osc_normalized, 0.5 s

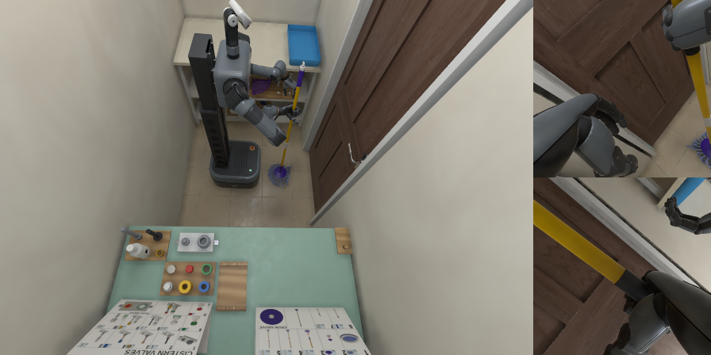R 479 -15 875, 85 -53 0, 53 85 -2, 32, tips 17 -10 123, 24 39 67, 6 39 66, -13 36 60. L 414 229 829, 1 0 -100, -97 25 -1, 44, tips 17 -17 123, 26 -77 124, 6 -77 125, -15 -78 121. Base. Camera 212 -1066 2051, 4 44 -90, 100 4 6

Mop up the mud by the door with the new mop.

[-0.044, -0.646, 0.004, 0.000, 0.000, 0.000, 0.28, 0.000, 0.000, 0.000, 0.000, 0.000, 0.000, 0.000, 0.000, 0.000, 0.000, 0.000, 0.000, 0.000, 0.000, 0.000, 0.000, 0.000, 0.000, 0.09, 0.000, 0.000, 0.000, 0.000, 0.000, 0.000, 0.000, 0.000, 0.000, 0.000, 0.000, 0.000, 0.000, 0.000, 0.000]
